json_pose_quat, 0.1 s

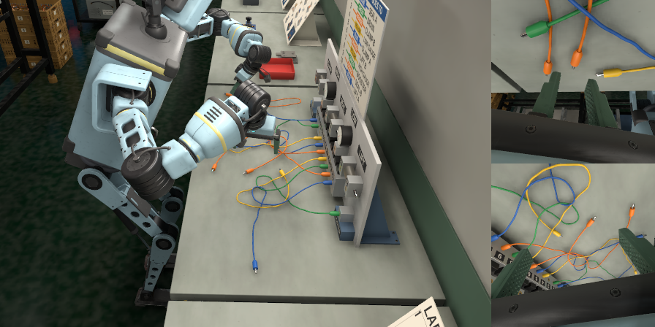R 429 -337 214, 8 35 -93, -98 20 0, 110. L 360 299 65, -46 20 -86, -42 -91 1, 32. Base. Camera 387 -1339 912, 1 80 -60, 100 0 2
{"right": {"position": [0.429, -0.337, 0.214], "rotation": [0.144, -0.621, 0.762, 0.114], "gripper": 0.110}, "left": {"position": [0.360, 0.299, 0.065], "rotation": [0.051, -0.942, 0.210, 0.256], "gripper": 0.032}, "base": [0.000, 0.000, 0.000]}

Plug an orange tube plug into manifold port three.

{"right": {"position": [0.409, -0.342, 0.234], "rotation": [0.125, -0.684, 0.709, 0.122]}, "left": {"position": [0.359, 0.299, 0.060], "rotation": [0.057, -0.937, 0.231, 0.254]}}
